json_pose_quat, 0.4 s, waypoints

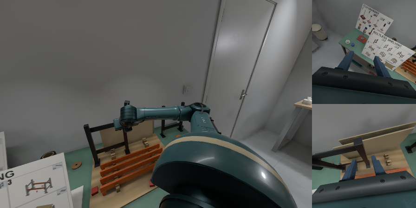R 462 -424 239, 59 -40 -71, -56 -83 1, 44. L 405 327 453, 75 -16 -64, -21 -98 0, 60. Base. Head -61 23. Camera 74 -81 580, 45 -81 -38, -87 -49 0
{"right": {"position": [0.462, -0.424, 0.239], "rotation": [0.115, 0.884, -0.268, 0.366], "gripper": 0.044}, "left": {"position": [0.405, 0.327, 0.453], "rotation": [0.044, 0.901, -0.097, 0.420], "gripper": 0.060}, "base": [0.000, 0.000, 0.000], "head": [-1.063, 0.394]}

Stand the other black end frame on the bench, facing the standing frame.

{"right": {"position": [0.499, -0.448, 0.198], "rotation": [0.107, 0.885, -0.267, 0.366]}, "head": [-1.062, 0.394]}
